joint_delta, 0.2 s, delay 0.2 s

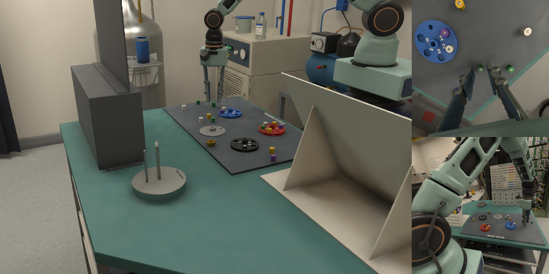R joints 37 46 2 91 -3 42 -87, 474 -318 51, 0 -1 -100, 80 -60 0, 29. Torso joints 445. Base. Camera 1083 847 470, -40 -82 -41, -90 44 0

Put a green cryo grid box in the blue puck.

R500516500498499486501479 B500500500
